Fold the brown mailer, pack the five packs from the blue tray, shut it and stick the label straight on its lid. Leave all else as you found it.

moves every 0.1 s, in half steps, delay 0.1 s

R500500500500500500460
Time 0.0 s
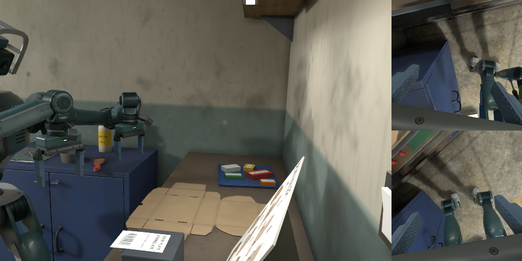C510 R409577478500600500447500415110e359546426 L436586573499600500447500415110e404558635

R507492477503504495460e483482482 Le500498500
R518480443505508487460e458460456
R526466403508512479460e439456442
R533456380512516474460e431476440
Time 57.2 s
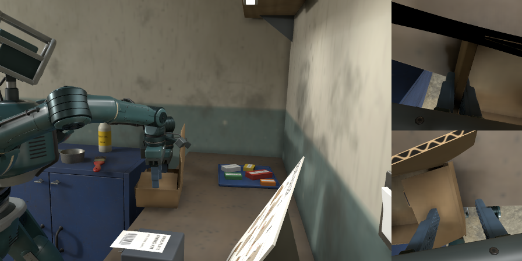C510 R471590514502600507500507400055e433523447 L472607566500600501498501400008e422546622

R501550513487500503491
R501550506487500503500
R502548502483500503489
R501540496479500502500
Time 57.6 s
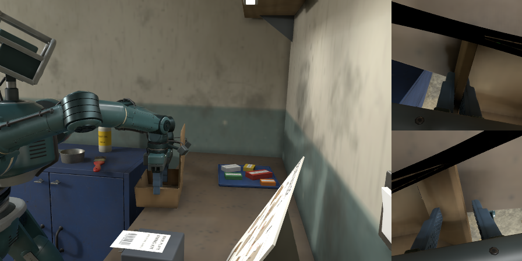C510 R471599516500600497499497400042e435527455 L472607566500600501498501400008e422546622

R500532490480500500487
R501524486484500499500
R501518488490500500481
R500514490
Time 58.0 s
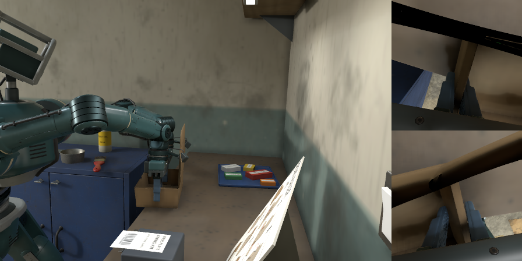C510 R471605514500599484499484401023e436528460 L472607566500600501498501400008e422546622

R500514492498498502490
R499514494500498502493
R499516494502500500493
R501516496508500502493
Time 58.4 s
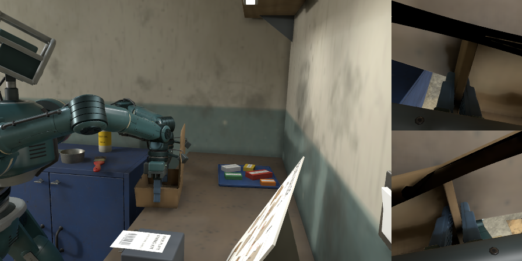C510 R471605514500599486499486401013e436528458 L472607566500600501498501400008e422546622

R500516498512498501500
R500516498514498501494e499504475
R500514498512500502495
R500514498504500501500
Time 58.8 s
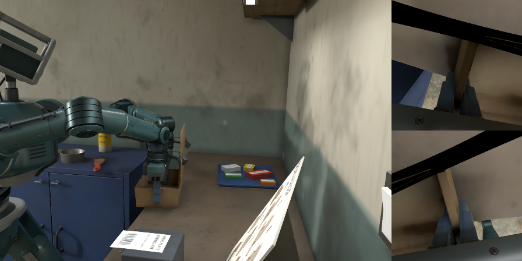C510 R471605514501600499499499400008e435529451 L472607566500600501498501400008e422546622

hold
R501514496500498502500
hold
hold
R522510484 L517510487
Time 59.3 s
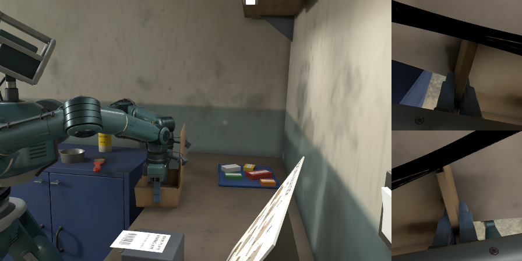C510 R471605514501600500499500400008e435529451 L472607566500600501498501400008e422546622

R545508473502496502500 L538506473
R572508458502496502500 L566506461500500502500
R586508451500496502500 L579504453500498502500
R593508446500496502500 L584506450
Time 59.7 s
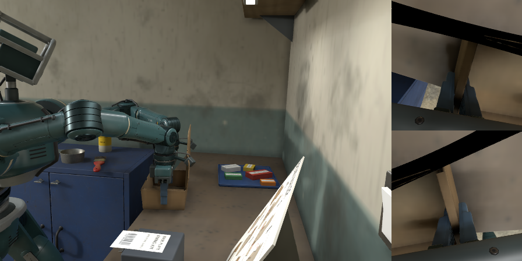C510 R481605509500600500501500400008e436533451 L481607561500600501499501400008e429547611

R593510448500496500500 L584506450498498500500
R579514455500496500500 L570510460498498500500
R561516464 L554512468
R536516477500498502500 L532512482
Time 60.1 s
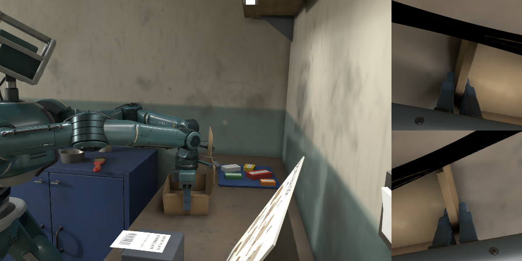C510 R499605500500600500504500400008e438540457 L497607552500600501502501400008e436548593

hold
hold
hold
L502512500500502502515
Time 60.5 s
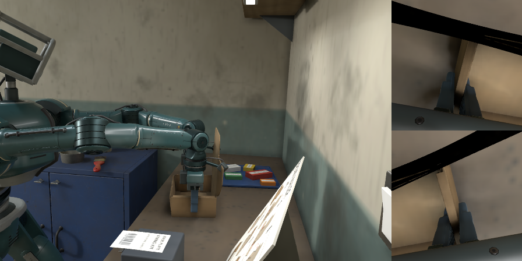C510 R501605499500600500504500400008e439541458 L499607550500600501502501400008e437549591

L502512500500502502506
hold
L504504503498502500500
L510502502501500488500
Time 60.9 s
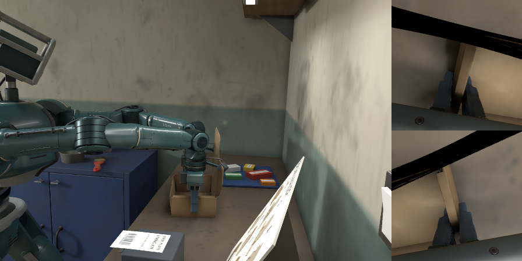C510 R501605499500600500504500400008e439541458 L499608550500600500501500400014e437549591

L520500504503500466500e489480545
L530498504504498444500e480474565
L536494505503498427500e475478572
L536490504504498423496e477490561
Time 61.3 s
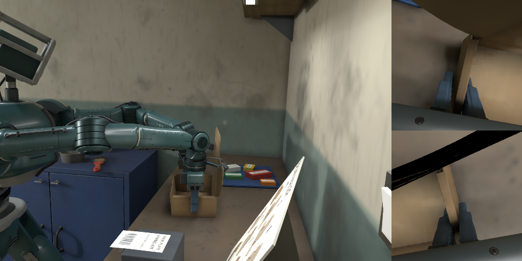C510 R502605499500600500504500400008e439541458 L504608551535594503503503400015e433545602

L532490505504500433500e483498541
L523498505502500451500
L515514505
L509526506
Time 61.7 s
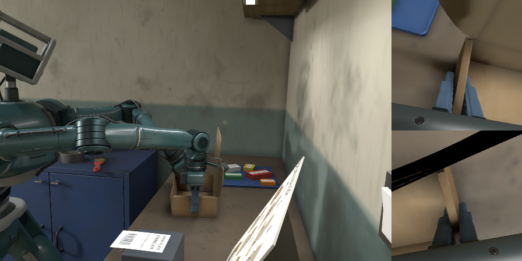C510 R502605499500600500503500400008e439541459 L508607551565576504503503400011e431546608

L507532506502498498500
R499516496500496500515 L505540507
R499516496500496500505 L505544507502498500497
R509510496501498488500 L505548507502498500508
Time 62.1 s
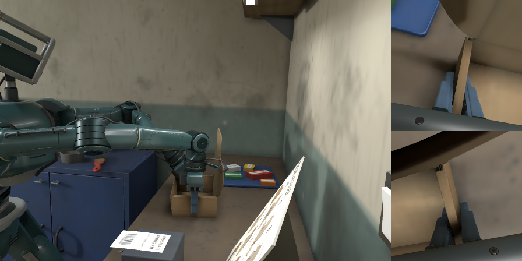C510 R501606498500600500504500400021e439542458 L508608551565576504503503400010e431547608

R522502501499498467500 L505548507502498498490
R533498499497500444500e482444441 L507550508505498497515
R539494498499500426500
R539492500500498424497e478446459 L507548508
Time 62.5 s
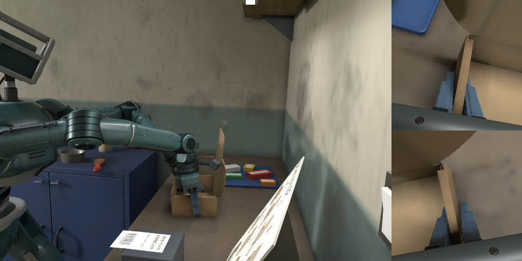C510 R506606498536593499504497400014e436532448 L508608550564577504503502400020e431547608

R533492501499498434500e486478468 L507546508503498495490
R525500499500498453500e497510475 L507546508
R516516499e503524484 L507546508503498495500
R511528498499500494500
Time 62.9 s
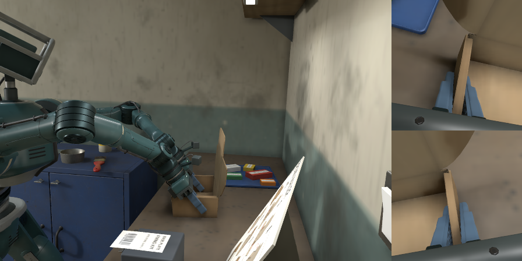C510 R510605498565576501505497400011e435532443 L508608550563577504503502400011e431547607

R507534497
R507538497
R507542497
R507546497500500500497
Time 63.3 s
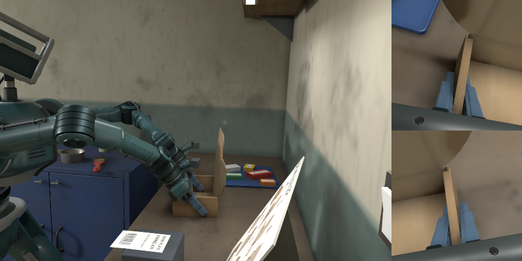C510 R510606499565576501504497400011e435533443 L508608550563577504504502400011e431547607

R507548497498500498503
hold
R507548495496500497497
R507540497499500496510 L507538506503500495513
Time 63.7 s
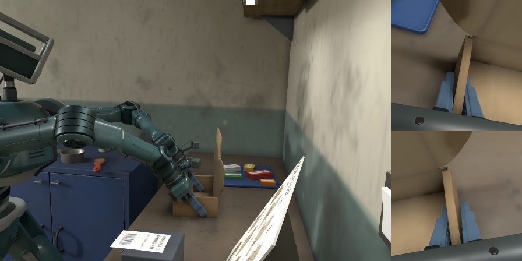C510 R509607499564577501504497400011e435533443 L508608551563577504504502400010e431547607

R507526497 L507526508
R505508497497500493500 L507510506
R505492497 L507492506
R506484499 L507484506
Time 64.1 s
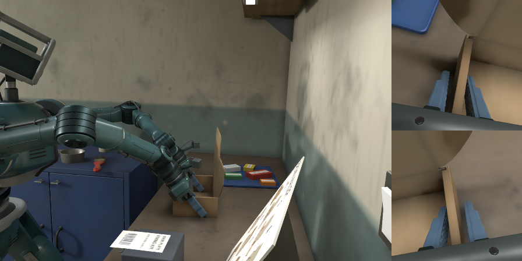C510 R509606498563578500504497400024e435533442 L508608551563578505504503400023e431546608

R506484499 L505486503
R502492500
hold
L502502500
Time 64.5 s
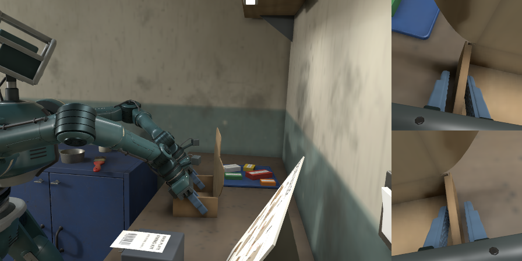C510 R510604498565576500504496400024e434532442 L508606551565576505504503400023e430546608

hold
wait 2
R498502500 L498502500
hold
L500502500
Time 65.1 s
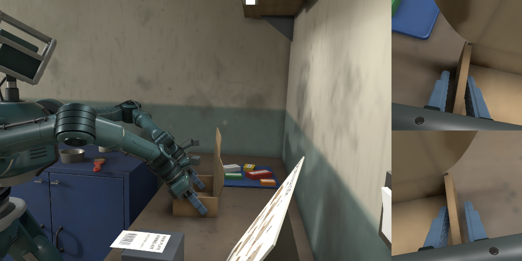C510 R510605498566576500504496400024e434532442 L508606551565576505504503400023e430546608

hold
R500496500 L498498500
R490472500 L488474499
R475442501 L477444503
R453416500 L462422516
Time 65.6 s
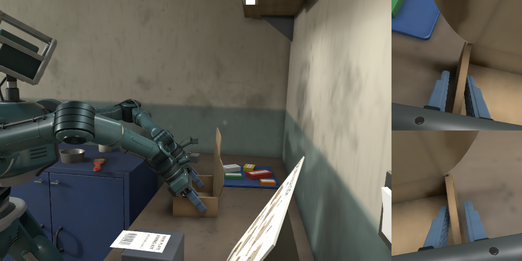C510 R508599498566575500504496400024e433528440 L506600551565576505504503400023e429543610

R432406502501496504500 L451420541500500500540
R405412503508476522500 L446440583499498504540
R379422503514454542500 L444462621498494508538
R364430504517442555500 L443478645495488522500
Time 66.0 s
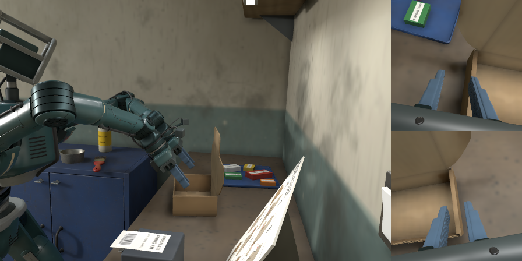C510 R488581498553584513520503402024e423518426 L495587567563577506505503400046e417537625

R362434506517438557500 L441484653493484533500e409496585
R368438505517438555500 L440486659492480539500e411500571
R380446505518442551500 L440486659492480539500e421508557
R403456504515452544500 L444486652492480539500e432508543
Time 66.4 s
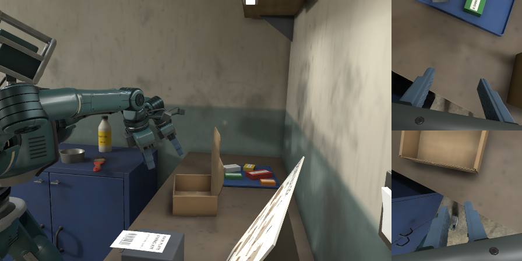C510 R461567498507593536553527420024e416521414 L482583599542590507518499402066e399538640

R424466502511464535500 L445488646492482537500
R457480501506480520500 L450490632493484533500
L454490619494484529500
L463492598495486525500
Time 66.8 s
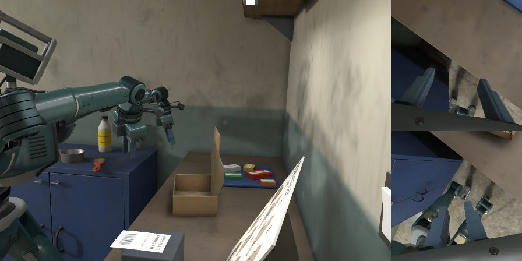C510 R451562498486591540561540431024e417523413 L471581626519598505530499405066e389540646

L472494574496490520500
R500502500 L485496544
L495500515501498504500
L500500502
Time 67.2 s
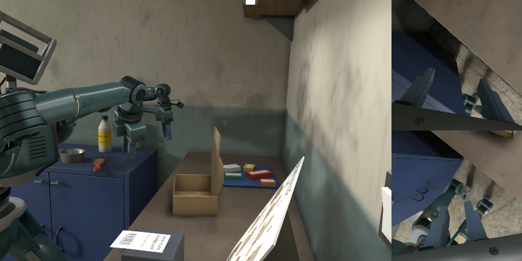C510 R451563498486591540561540431024e417523414 L466580636510599503534499406066e388540646

hold
hold
hold
B503500495
B512500483
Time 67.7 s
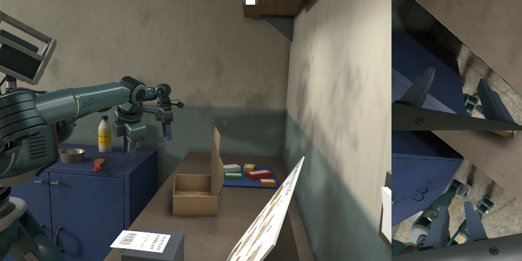C510 R451563498486591540560540431024e417523413 L467579636510599503534500406066e389540646

B526500465
B538499449
B546498438
B550498433
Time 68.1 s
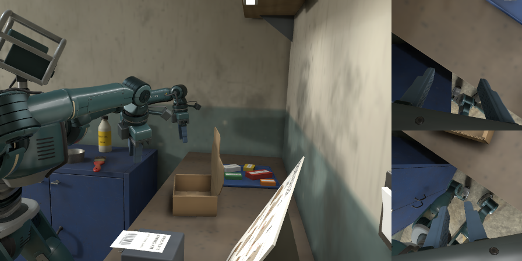C510 R461563484492591541551540424024e416523405 L496580619510599502521500402066e420540639

L500500500 B548498435
B541499444
B532499457
B518500475
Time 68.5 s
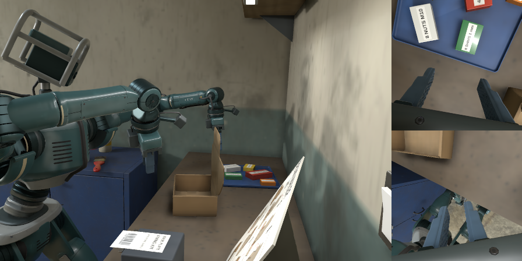C510 R473563465498590543537540416024e415523394 L529580592510600501504500400066e457540624

hold
hold
hold
hold
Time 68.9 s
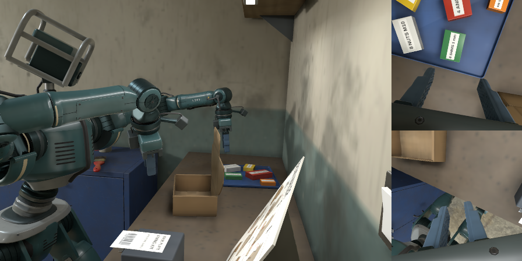C510 R473563463499591542536540416024e414523393 L531580590510599500503500400066e460540623

hold
hold
hold
L517526508
L534554515
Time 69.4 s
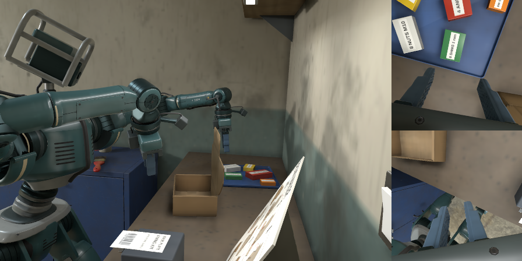C510 R473563463499591542536540416024e414523393 L531580589510599500503500400066e460540623

L541570519
L539562516500498500500
L524538511
L509514504
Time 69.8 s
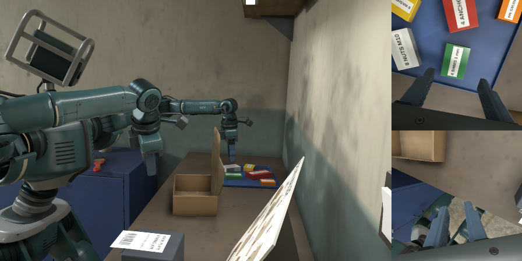C510 R473563463499591542536540416024e414523393 L539593593510600500504500400066e464543620

hold
hold
hold
hold
L498498500
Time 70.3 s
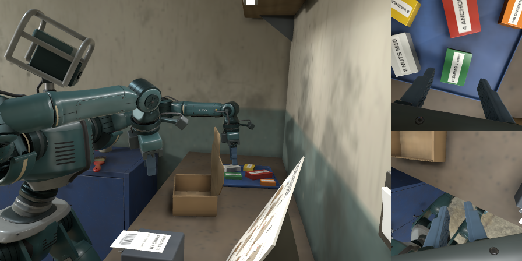C510 R473563463499591542536540416024e414523393 L540594593510599501504500400066e464543620

hold
L500498500
hold
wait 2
L500518500
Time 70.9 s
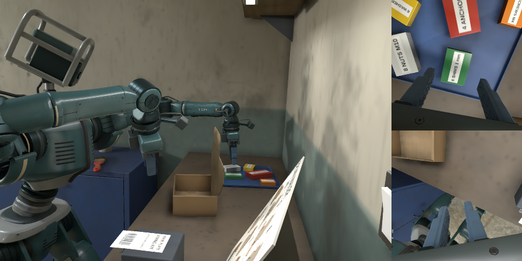C510 R473563463499591542536540416024e414523393 L540593593510599500504500400066e464543620

L500536502
L500552502
L500558500
L500554500
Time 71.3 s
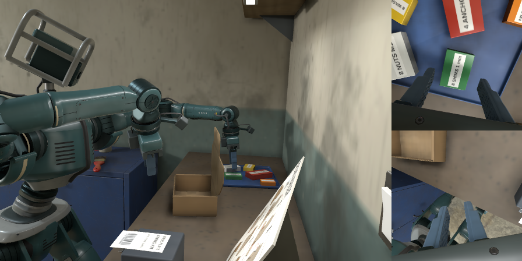C510 R473563463499591542536540416024e414523393 L539601593510599501504500400066e464546620

L500544500500502500460
L500526500500502500460
L500508500500500500460
L500500500500500498460
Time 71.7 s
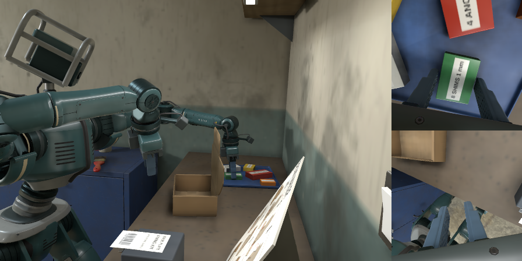C510 R473563463499591542536540416024e414523393 L539609593510600500503500400050e464547620

L500496500500500500490
L500478500500500500490
L500454500500500500490
L498434500
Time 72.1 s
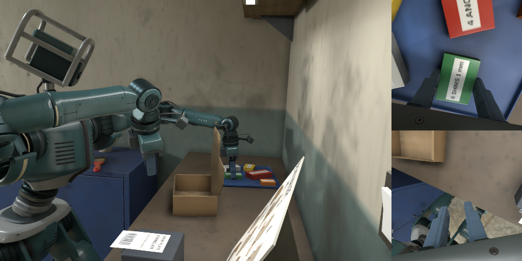C510 R473563463499591542536540416024e414523393 L539606594510599501503500400049e464546621

L493424503e493476503
L477422512500498500500e481478514
L455428519e463486529
L425448515
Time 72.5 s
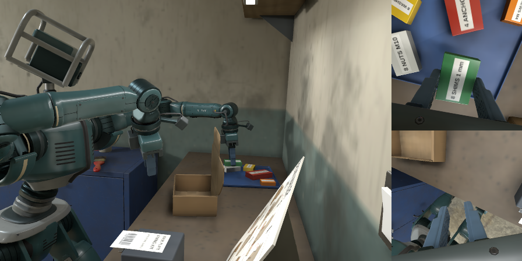C510 R473563463499591542536540416024e414523393 L536591595510599501504500400049e459543624

L402472502500498500500
L384488486
L377496474
L379500454500498502500
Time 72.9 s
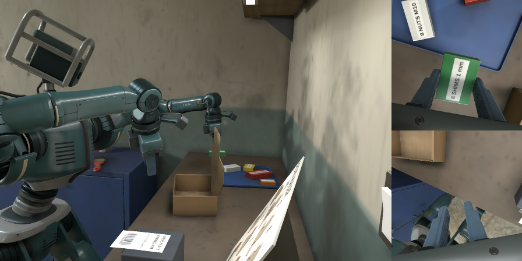C510 R473563463499591542536540416024e414523393 L515585594511599501505500400049e445548633

L389502434
L425502398
L464502370500498502500
L492500351e597442437
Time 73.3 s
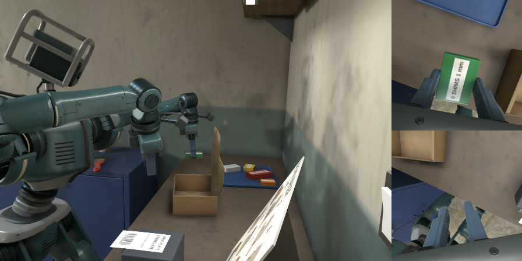C510 R473563463499591542536540416024e414523393 L497585577511599501506501400049e447547632

L506502346498500502500e603436419
L515514352
L516540366
L515588409
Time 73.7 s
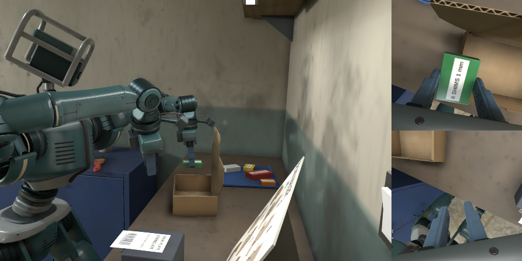C510 R473563463499591542536540416024e414523393 L499587547511599501507501400049e468536614

L509622457
L504604489
L500560498e505516497
L500524498
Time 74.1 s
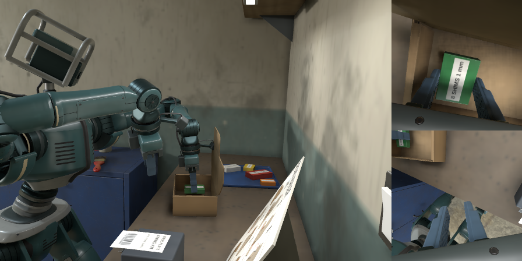C510 R473563463499591542536540416024e414523393 L501607538511599501507500400049e473542609

hold
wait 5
L500502500
hold
hold
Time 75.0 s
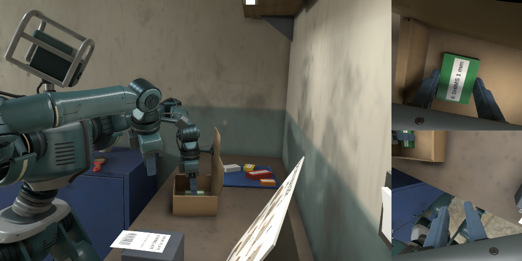C510 R473563463499591542536540416024e414523393 L501609538510599501506500400049e473542609

L500502500500500500514
L500502500500500500511
hold
hold
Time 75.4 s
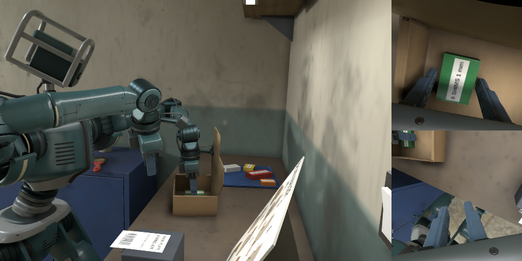C510 R473563463499591542536540416024e414523393 L501609538510599501506500400060e473542609

L500486500
L498462500
L497436504
L496418509
L493418533
